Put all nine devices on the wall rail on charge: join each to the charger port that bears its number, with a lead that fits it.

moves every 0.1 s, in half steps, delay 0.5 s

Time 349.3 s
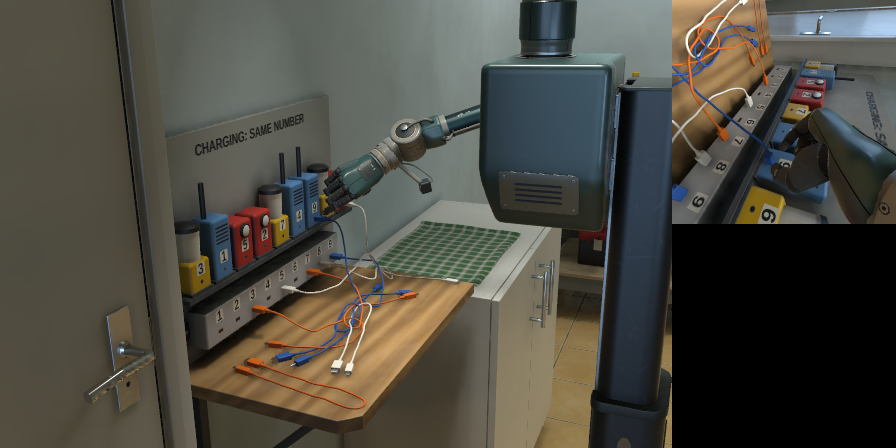C517 R494608627432565535455501411011t515529624i515565625m506544574r490540566l478539560e611548624

R537516572500502503500
R523520571
R508522565503500502500
R496520550
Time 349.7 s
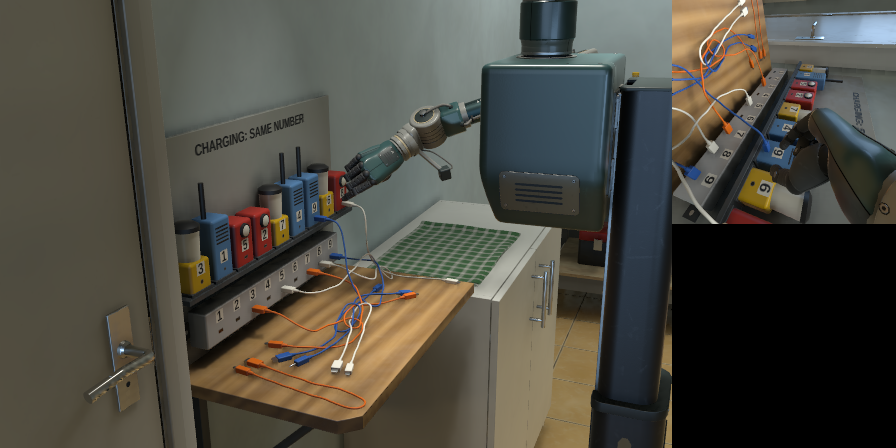C517 R506602634432564535455501411013t515527624i515567625m506543574r490540566l478539560e621541621

R487512533
R485504516
hold
R500498497
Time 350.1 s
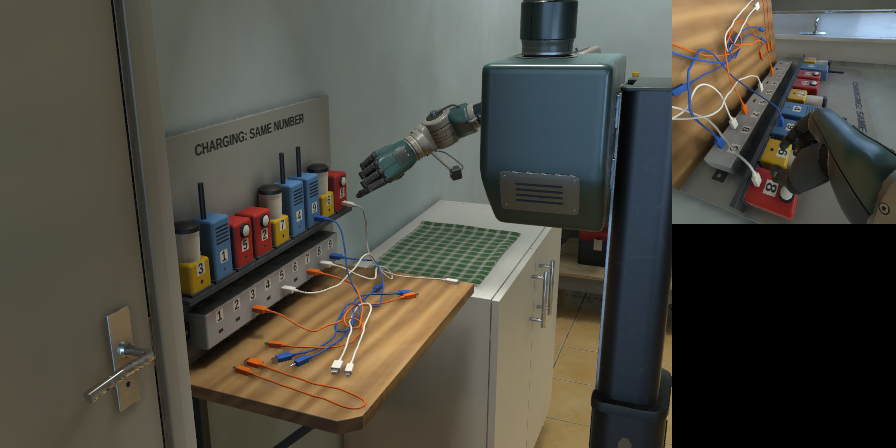C517 R513606649431563536454500411013t515527624i515567625m506543574r490540566l478539560e622540621

R502498497
hold
R492506501500508500500
R476520504500520500500
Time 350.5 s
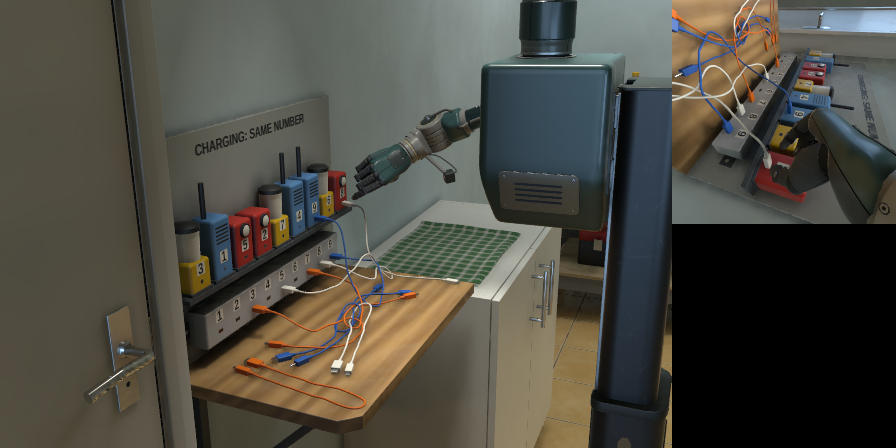C517 R510609656430562536454501411013t515527624i515567625m506543574r490540566l478539560e617544623

R469524504500520500500
R478518503
R488512503
R492508501
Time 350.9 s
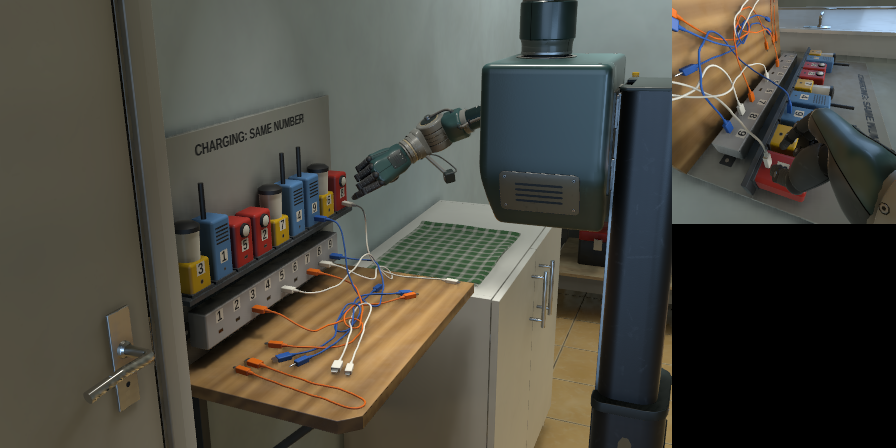C517 R510609657431562538452501412013t515527624i515567625m506543574r490540566l478539560e617544623

R494504501
hold
hold
Rt500501500i500499500
